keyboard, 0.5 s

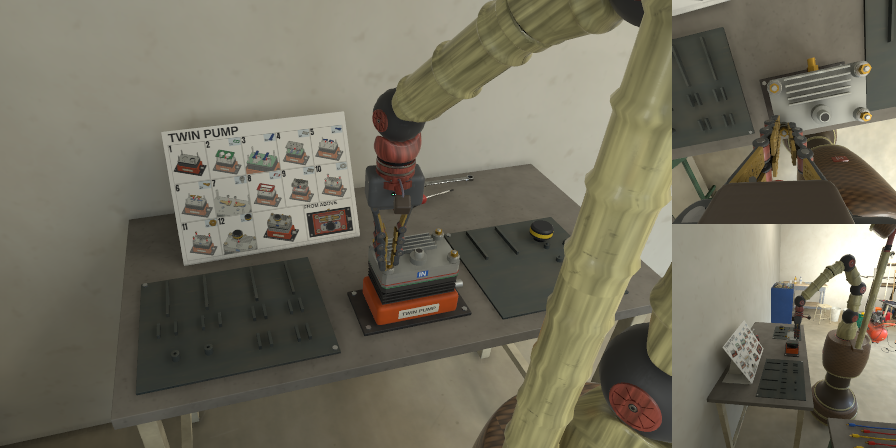R 98 612 749, 0 100 0, 100 0 10, 12. Base. Camera 1582, 0 59 81, 100 0 0

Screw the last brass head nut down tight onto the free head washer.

> d2 e22 x6
